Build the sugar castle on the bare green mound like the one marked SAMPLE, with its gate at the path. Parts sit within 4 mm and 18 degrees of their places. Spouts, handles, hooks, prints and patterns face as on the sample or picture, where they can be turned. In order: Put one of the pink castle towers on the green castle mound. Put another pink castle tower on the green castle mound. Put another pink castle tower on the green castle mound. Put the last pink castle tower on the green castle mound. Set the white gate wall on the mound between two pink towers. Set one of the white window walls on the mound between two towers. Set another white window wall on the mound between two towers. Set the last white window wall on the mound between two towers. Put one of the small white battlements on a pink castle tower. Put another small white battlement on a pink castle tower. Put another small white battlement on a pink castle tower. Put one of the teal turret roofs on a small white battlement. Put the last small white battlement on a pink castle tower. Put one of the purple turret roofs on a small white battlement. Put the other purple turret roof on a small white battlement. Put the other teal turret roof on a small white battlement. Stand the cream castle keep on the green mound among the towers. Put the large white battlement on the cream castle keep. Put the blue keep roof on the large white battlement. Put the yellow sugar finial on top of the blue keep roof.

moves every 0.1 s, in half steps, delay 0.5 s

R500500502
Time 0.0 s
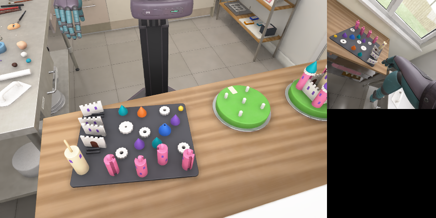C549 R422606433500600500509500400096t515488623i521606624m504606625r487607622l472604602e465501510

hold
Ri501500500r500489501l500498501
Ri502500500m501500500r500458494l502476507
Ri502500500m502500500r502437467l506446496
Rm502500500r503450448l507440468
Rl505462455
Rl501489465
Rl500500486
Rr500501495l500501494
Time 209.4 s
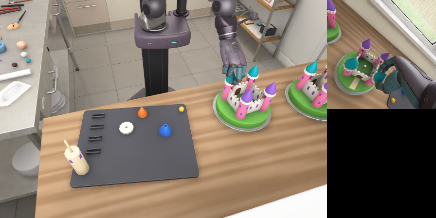C549 R557639400501600500530500405029t515524624i524567626m507568625r490542557l478541552e508545494

Rt500499500i500501500m500501500r500499500
Rt500497500i500504500m501504500r500499500
Rt500495500i500506500m500505500
Rt500488500i500513500m500512500r500499502l500499502
Rt500492500r500499506l501498505
Rm500506500
hold
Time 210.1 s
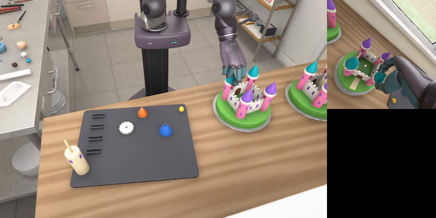C549 R557639400501600500530500405033t515522625i524569626m507570625r490541557l478541552e509545493

Rr500500502l500500502
Rr500500502
Rr500500502l500500502
R498494502r500500502
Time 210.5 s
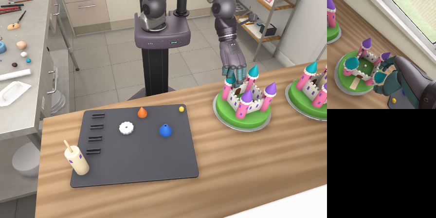C549 R557639400501600500530500405054t515512625i524581626m507581626r490540562l479539556e509545493

R496480502t500501500r500500502l501500502
R496462502
R488440497498502500500
R473428488500504500500
R440438468500510500500
R406454449500514500500
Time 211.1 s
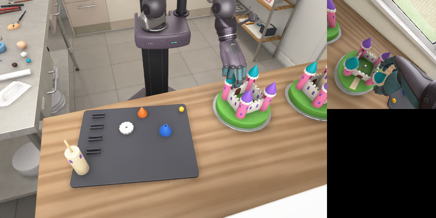C549 R557639400501600500530500405054t515512625i524581626m507581626r490540565l478539559e509545494

R381476434500518500500
R371484429500518500500
R367490427500518500500e488506471
R367492427500518500500
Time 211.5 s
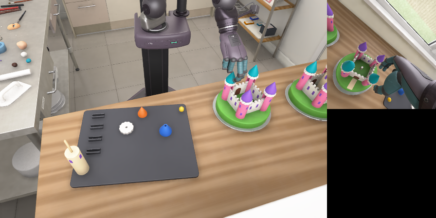C549 R554629398501600500528500404053t515513625i524581626m507581626r490540566l479539560e505543496

R367494427498518500500
R367494427498520500500
R367494427498520500500
R367494427500520500500
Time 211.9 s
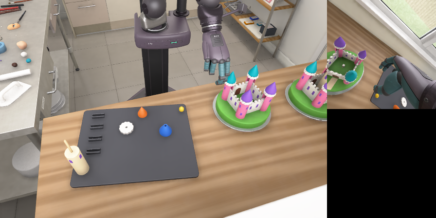C549 R534626387501600500518500402053t515513625i524581626m507581626r490540566l479539560e501543493

R367494427500518500500
R367494427500518500500
R367494427500518500500
R367494427498520500500
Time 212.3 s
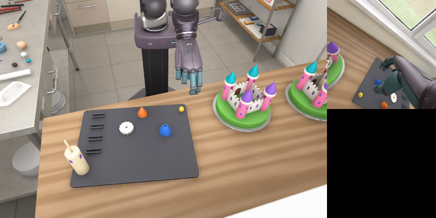C549 R515625376501600500509500400053t515513625i524581626m507581626r490540566l479539560e500544488

R367494427498520502500
R367494427498520502500
R367494427500518500500
R367494429500518500500
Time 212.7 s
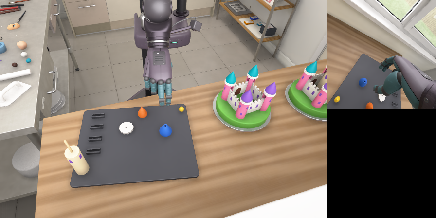C549 R494624365501600500499500400053t515513625i524581626m507581626r490540566l479539560e496548479

R367494429500518500500
R369494429498518500500
R368494427498520500500
R371500429498518500500
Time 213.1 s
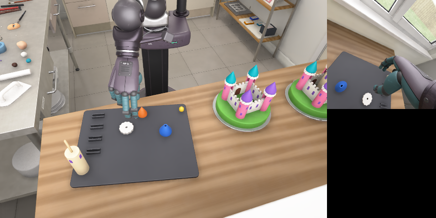C549 R470623351500600500487500401053t515513625i524581626m507581626r490540566l479539560e489556464

R383518436498516500500
R402540447498514500500
R435562466
R467574482i500499500
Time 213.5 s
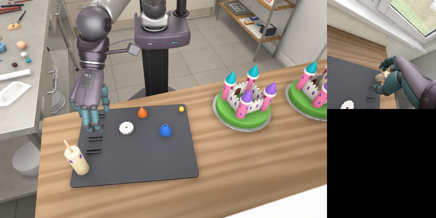C549 R449622339500600500477500403053t515513625i524581626m507581626r490540566l479539560e479567451

R490568495
R498554500
R500532502500500502500
hold
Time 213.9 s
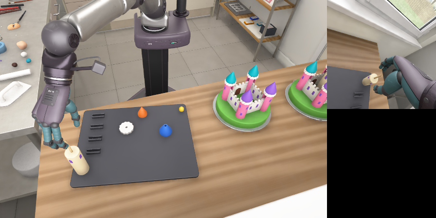C549 R431628330500600500469500405053t515513625i524581626m507581626r490540566l479539560e467585440

R502504504
R502500504
hold
hold
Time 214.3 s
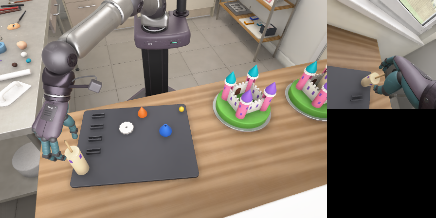C549 R430638329500600500468500405053t515513625i524581626m507581626r490540566l479539560e467587440

hold
hold
hold
R502498504
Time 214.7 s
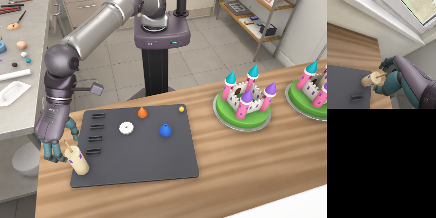C549 R430638329500600500468500405053t515513625i524581626m507581626r490540566l479539560e467587439

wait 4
R502510502500502500500
R502522502
R502536502500504500500
R502542502
R500538504
R500530502
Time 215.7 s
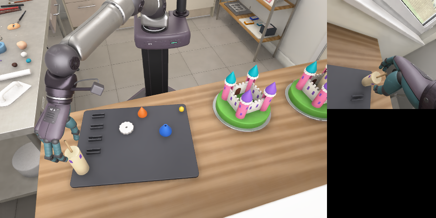C549 R430638329500600500468500405053t515513625i524581626m507581626r490540566l479539560e468587440

R500518504
hold
hold
hold
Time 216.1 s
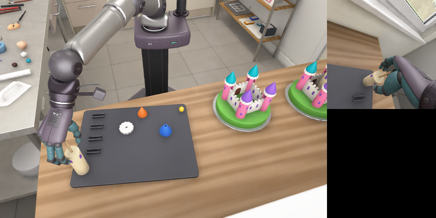C549 R431644329500600500466500406053t515513625i524581626m507581626r490540566l479539560e469587439

Rt500505500i500495500m500495500
hold
Rt500505500i500494500m500495500
Rt500505500i500494500m500495500
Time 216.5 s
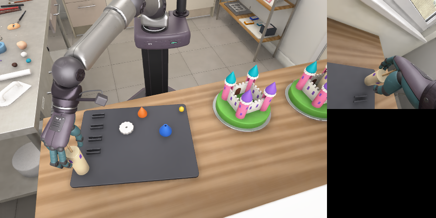C549 R431647329500600500466500406053t515513625i524581626m507581626r490540566l479539560e469587439

Rt500504500i500493500m500495500
Rt500505500i500493500m500494500
Rt500501500i500498500m500494500
Rt501506499i499496499m500498499l500500499
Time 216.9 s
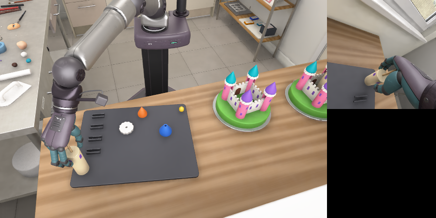C549 R431647329500600500466500406044t515517625i524575626m507576626r490540566l479539560e469587439

Rt501515497i499493498m499495498r500500497l500500498
Rt502523494i499489497m499492496l500500497
R502496502t502524494i499488497m499491497r500500497l501500497
R506484506t502524494i498487497m500489497r500500497
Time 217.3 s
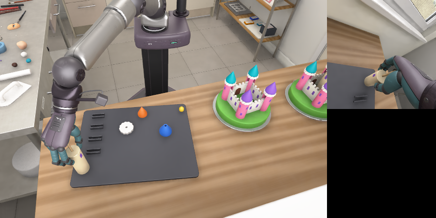C549 R431647329500600500466500406037t515519625i524570626m507571626r490540566l479539560e469587439

R517468509500498500500t502523494r500500497l501501497
R540456521498494500500r500500497
R564450532498492500500r500500497l500500498
R591450544500488500500r500501497l500500498e561420544
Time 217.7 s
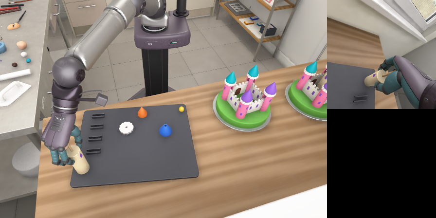C549 R431647329500600500466500406034t515521624i524570626m506571625r490540563l479539557e469587439

R610452552500488500500e570418551
R623452559500486500500
R627454563500486500500r500501498l500501499
R627454563500486500500
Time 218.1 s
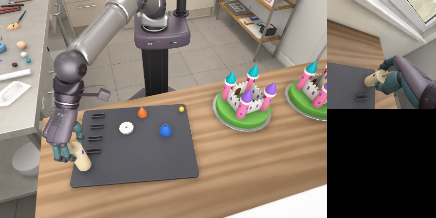C549 R436642331500600500468500405034t515521624i524569626m506570626r490540560l479540554e472581442

R629456563502486500500
R629456563502486500500r499501499l500501499
R629456563502486500500
R627454563500484500500
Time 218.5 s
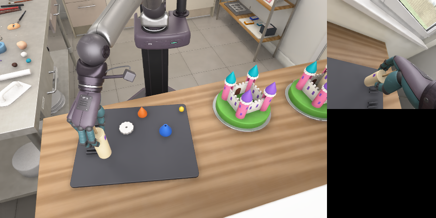C549 R454635340500600499475499403034t515521624i524569626m506570626r490541557l479540552e484567451

R627454563500484500500
R627454563500486500500
R629456563502486500500
R627456561502486498500
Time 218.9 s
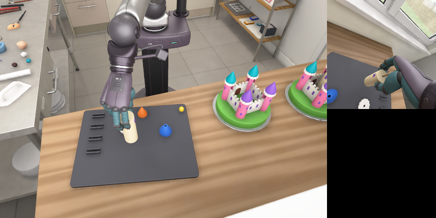C549 R475628349500600500483500401034t515521624i524569626m506570626r490542556l478542551e493557462

R627456561502486498500
R627456563500486500500
R627454563500486500500
R627456563500484500500
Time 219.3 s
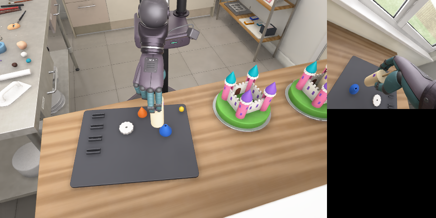C549 R496621359499600499491499400034t515521624i524569626m506570626r490542556l478542551e499551474

R627458563500484500500
R629462563500486498500
R631470563500486500500e528496534
R631480565500486500500e532500528
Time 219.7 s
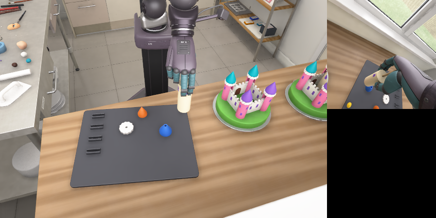C549 R517614368499600500499500400034t515521624i524569626m506570626r490542556l478542551e504547483

R631492565502486500500e534502524
R627512563500486498500e533506518
R621534560500486498500
R604562553500486500500
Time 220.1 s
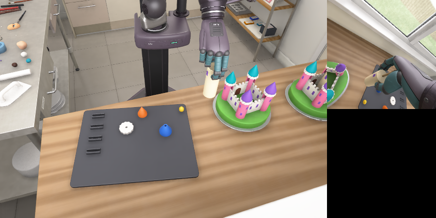C549 R536609376500600499506499400034t515521624i524569626m506570626r490542556l478542551e506546488

R585584542500486500500
R556594530500488500500
R533590520500490498500
R515572513500492498500
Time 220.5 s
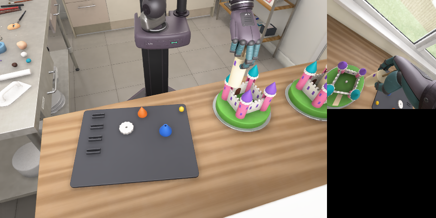C549 R557608386500600500514500401034t515521624i524569626m506570626r490542556l478542551e511546492

R507554508
R500532504
hold
hold
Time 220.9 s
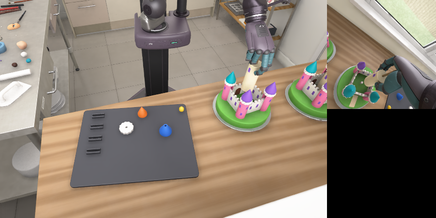C549 R571622392499600500521500402034t515521624i524569626m506570626r490542556l478542551e517548492

hold
hold
hold
R496496500
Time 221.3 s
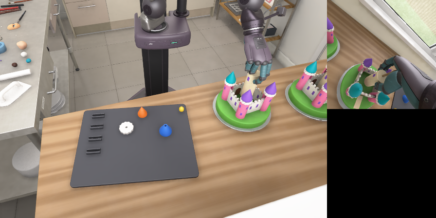C549 R573631393500600500524500403034t515521624i524569626m506570626r490542556l478542551e519550491

R494496500
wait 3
Rm500489496r500498501
hold
Rr500498501
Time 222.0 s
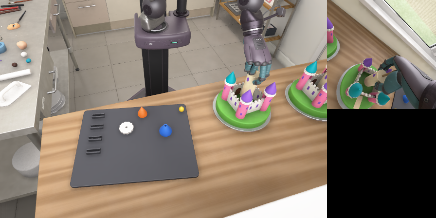C549 R572631393500600500524500403034t515521624i524569626m506570626r490542556l478542551e519550491

Rm499489496r500498501
Rr500498501
Rr500498501
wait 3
R498502502
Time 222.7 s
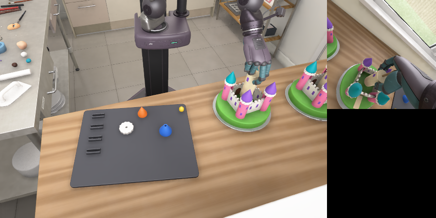C549 R572631393500600500524500403034t515521625i524569626m507570625r490540557l478542551e519550491

R500508502502502500500
R500514502
R500518502
R498520502
R498520502
R498524502
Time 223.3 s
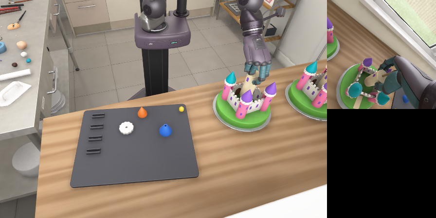C549 R572631393500600500524500403034t515521625i524569626m506570625r490538558l478542551e519550491

R496528502
R496526502
R496522502
R498514502
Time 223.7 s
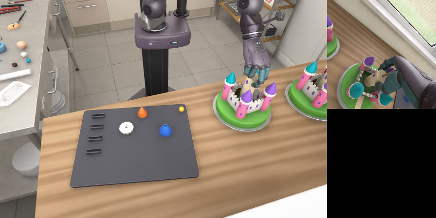C549 R573635393500600501523500403034t515521625i524569626m506570625r490538558l478542551e521551490

hold
hold
hold
Rt502518496i499490498m500492497
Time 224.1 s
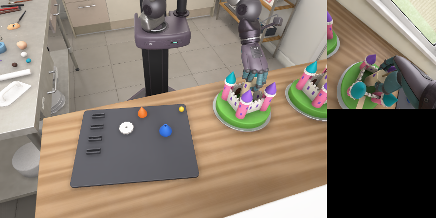C549 R573639393500600500523500403034t515521625i524569626m506570625r490538558l478542551e522552489

Rt500506499i500497499m500497499
Rt500499500i500501500m500501500
Rt500497500i500503500m500503500
Rt500496500i500505500m500505500
Rt500486500i499517500m500516500r500501503l500498504
Rt500489500i500514500m500513500r500500503l500499503
Rt500493500m500508500r500502505l501498506
Rr500501504l501499504
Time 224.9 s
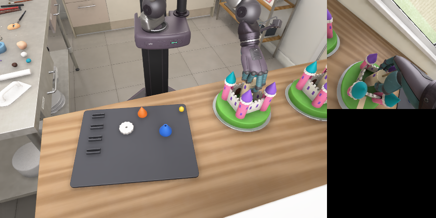C549 R573640393500600500523500403037t515519625i524570626m506571625r490538558l478542551e522552489

Rt501501500l501499504
Ri500499500r500500502
Rr500501501l500500502
R496494502r500501501
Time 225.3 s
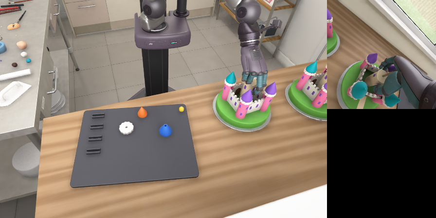C549 R573640393500600501523501403063t514507625i524586626m506585625r490538561l478540554e522552489

R496480502r500501501
R496462502
R498436500
R496416500
R480404497
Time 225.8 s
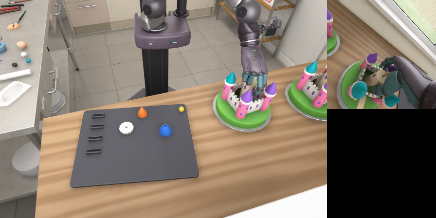C549 R573640393500600501523501403063t515508625i524586626m506586625r490540565l479539559e522552489

R457410493
R423446483
R392488476500502500500
R372522473
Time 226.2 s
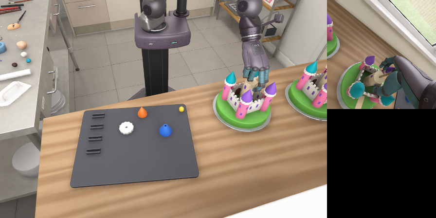C549 R573632393500600500523500403063t515508625i524586626m506586625r490540566l479539560e520550490

R364538472
R362544472
R360546470
R360548470498502500500
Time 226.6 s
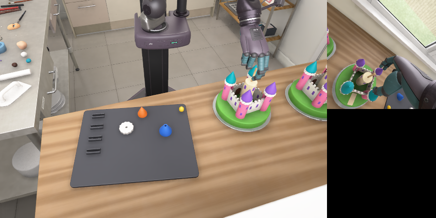C549 R563622390500600500523500403063t515508625i524586626m506586625r490540566l479539560e513547492

R360546470
R362546470
R362546470500502500500
R362548470
